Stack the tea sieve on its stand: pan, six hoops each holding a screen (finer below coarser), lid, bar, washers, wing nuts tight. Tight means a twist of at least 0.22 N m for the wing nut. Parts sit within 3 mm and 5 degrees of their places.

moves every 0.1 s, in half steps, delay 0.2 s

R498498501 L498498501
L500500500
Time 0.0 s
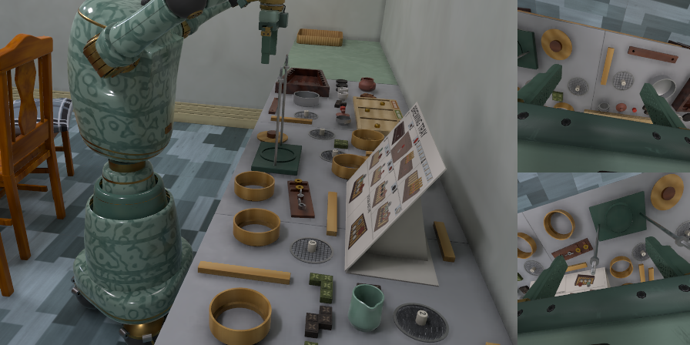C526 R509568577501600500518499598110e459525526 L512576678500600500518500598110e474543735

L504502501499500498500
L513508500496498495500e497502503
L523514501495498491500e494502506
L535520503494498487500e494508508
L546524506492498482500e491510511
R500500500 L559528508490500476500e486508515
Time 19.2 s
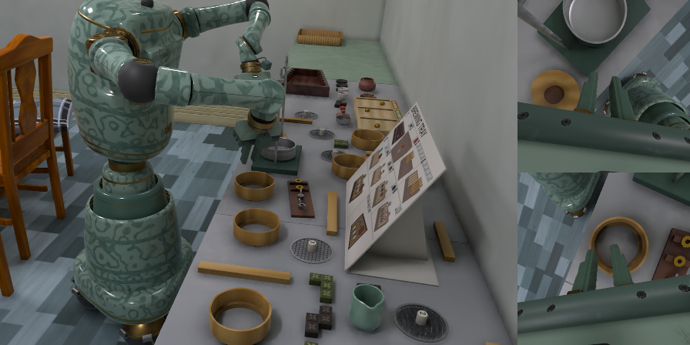C526 R497628530481592534587499549020e439566490 L503621613515592463407500462018e498550702

L576490585
L580492579503498501500e471502547
L584492576502498499500e477500533
R500500500 L586492571
L587494568502498499500
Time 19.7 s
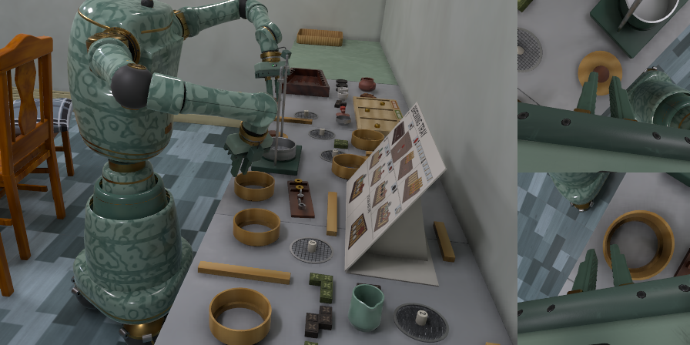C526 R492633527478592532583500556020e436567489 L521618637515592464408499461018e488551722

L589498566
L587496560499498498500
L569496549499498498500
L547496535
L525498517
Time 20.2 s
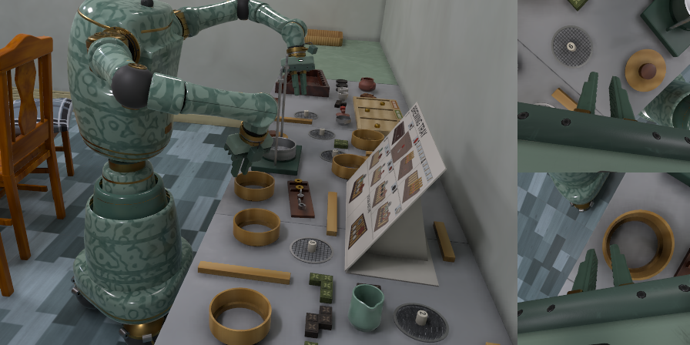C526 R492634527478592532583500556020e436567489 L544617655516592464409500459018e486553726

L508500506
hold
hold
R497514499
R497530497
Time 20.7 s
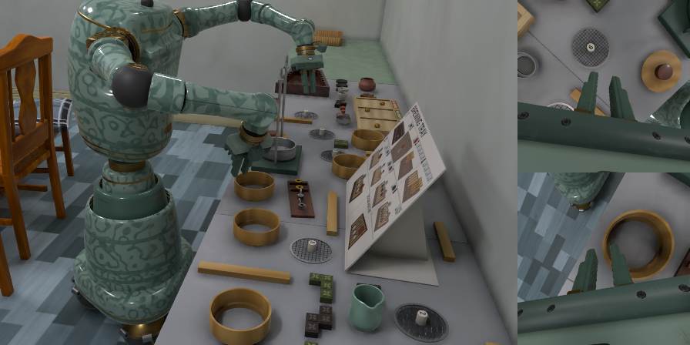C526 R492633527478592532583500556020e436567489 L551617660516592465409500459018e487554725

R494544496
R495548497
R497540499
R500526500
R498514501
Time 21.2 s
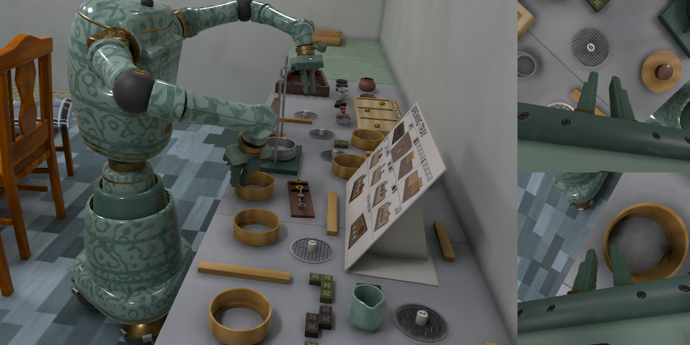C526 R491642526478592532583500556020e437571490 L551617660517592465409500459018e487554725

R498504501
hold
R500498500500500500480
hold
hold
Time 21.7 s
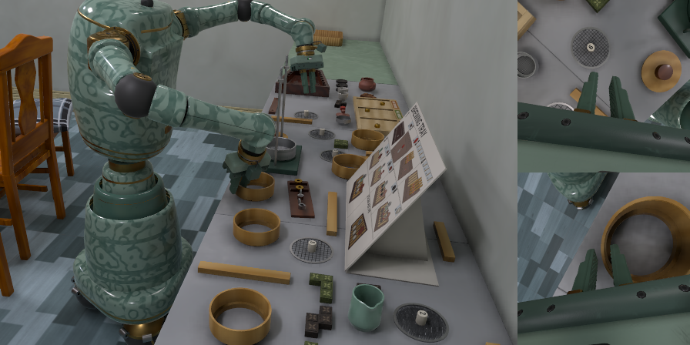C526 R491646526478592532583500556020e437572490 L551617660517592465409500459018e487554725

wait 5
R498498501
hold
hold
hold
R498480501
R497458503
R493442511500508500500
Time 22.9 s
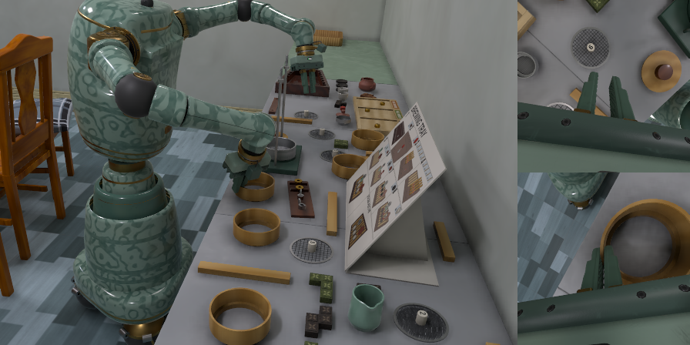C526 R491646526478592532583500556004e437572490 L551617660516592465409500459018e487554725

R485434524500514500500
R474428544500522500500
R467428561502528499500
R468436578503534501500
R474448588501536502500
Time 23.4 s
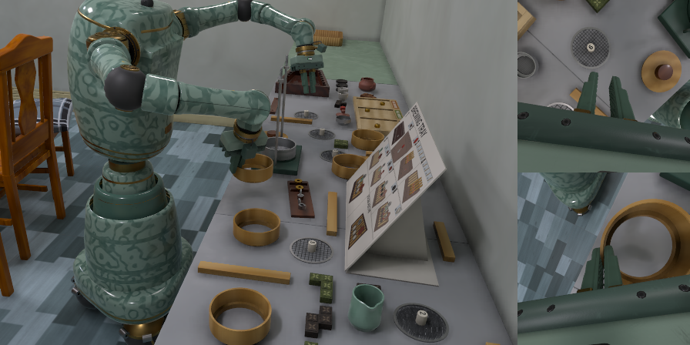C526 R488631531482593533588500548004e432567487 L551617660516592465409500459018e487554725

R480462595501538502500e504490501
R485470595502538499500
R489474594502538499500
R490480592502538499500
R492484593502538499500
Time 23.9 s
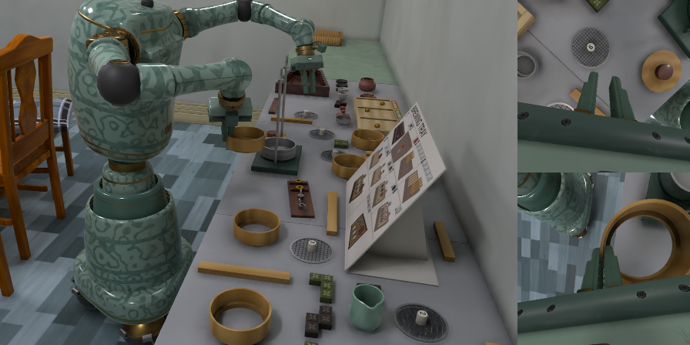C526 R482619554493592538599500517004e430565487 L551617660516592465409500459018e487554725

R497486594500538500500
R503488594500538500500
R511492593502538499500
R524498587501536497500e577496557
R539506580499536498500e577496563
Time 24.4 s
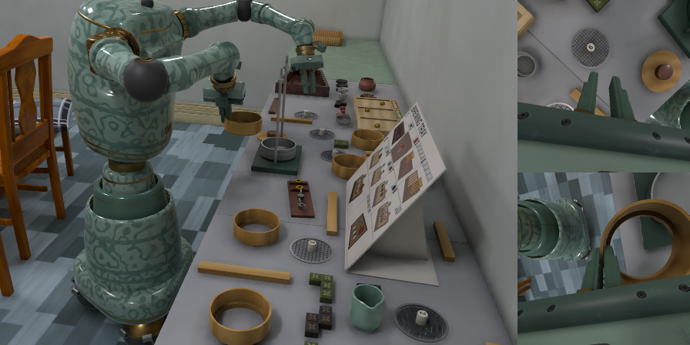C526 R481615578506593537598500482004e444564493 L551617660517592465409500459018e487554725

R558516561500534500500e566504561
R574524541502532499500
R590532517501532497500
R595536501499530498500
R580532495499524498500
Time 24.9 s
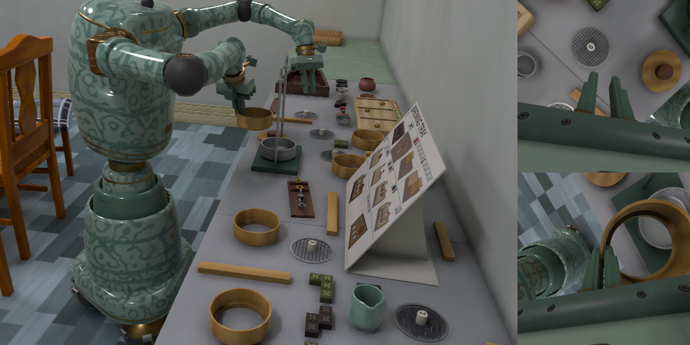C526 R493617596518592534588501453004e462565508 L551617660516592465409500459018e487554725

R557522494499516498500
R530510495
R510504497
hold
hold
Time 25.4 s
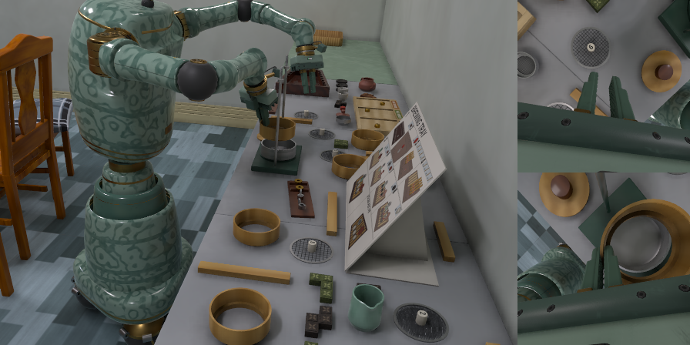C526 R510624596524592530578500438004e466569514 L551617660517592465409500459018e487554725

R505512503501500502500
R509526508
R508530506
R503524503500500500500
R500520500
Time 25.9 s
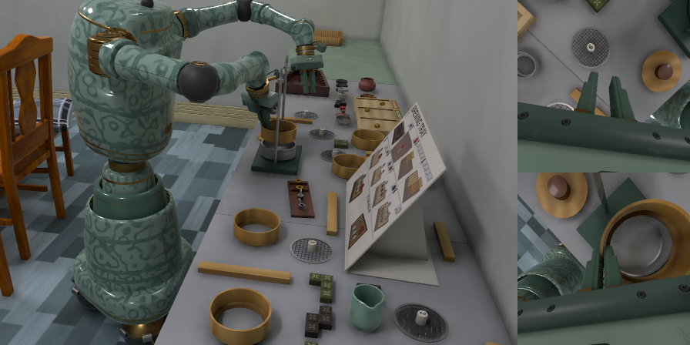C526 R512627597523592531578501438004e467571515 L550617660517592465409500459018e487554725

R500518500
R500512500
hold
hold
R498500501498500501514
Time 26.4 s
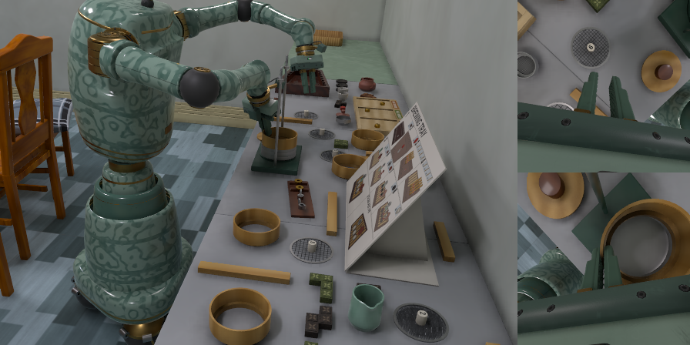C526 R512632597523592531578501438004e467574516 L551617660517592465409500459018e487554725

hold
hold
hold
R498488501
R500468500
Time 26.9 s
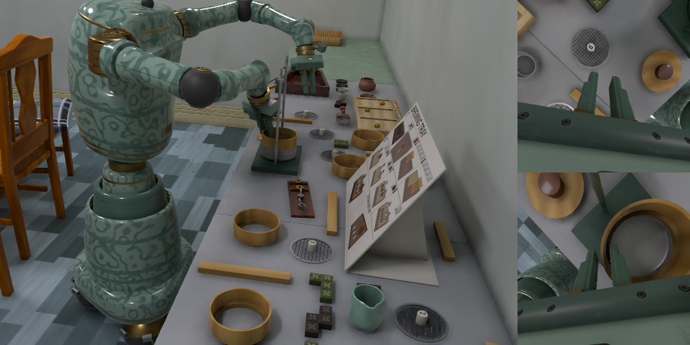C526 R512632597523592530578500438018e468574516 L551617660516592465409500459018e487554725

R499442496500504500500
R495418491500510500500
R484410478500518500500
R472416459500524500500
R462428441500530500500
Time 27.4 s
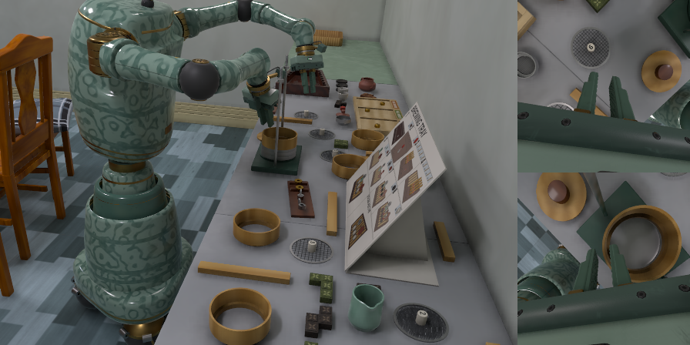C526 R512621597524592530576501435018e467568515 L551617660516592465409500459018e487554725

R459440427500534500500
R466450416500534500518
R480462408498536501500
R502476403499536503500
R523488402498536501500
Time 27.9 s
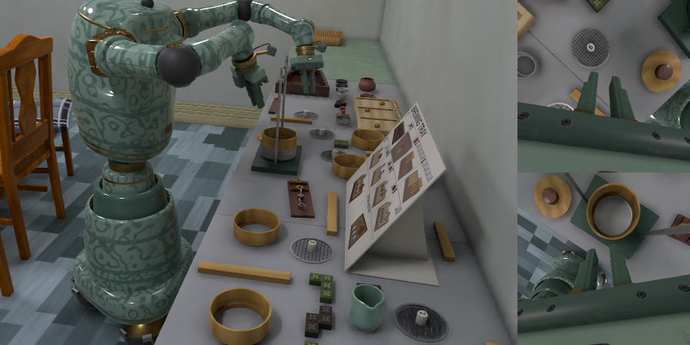C526 R503603581532592522556500417029e456558503 L550617660516592465409500459018e487554725

R541500405498536501500
R554510409500536500500
R566520418500534500500e495502497
R573526428497530499500e511504507
R568524444497524499500
